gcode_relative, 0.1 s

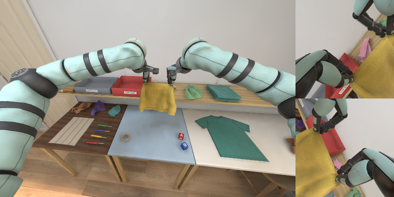R 549 -58 563, 21 0 -98, 89 41 19, 0, tips 13 29 105, 18 42 105, 2 39 105. L 548 63 564, 21 0 -98, -97 13 -21, 0, tips 13 -31 104, 18 -42 106, 4 -40 105. Base. Head 6 34. Camera 90 9 782, 81 8 -58, 10 -100 0

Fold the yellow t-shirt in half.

T1 G91 G1 X0.3 Y0.3 Z-9.7
T2 G91 G1 X0.1 Y0.3 Z-9.8
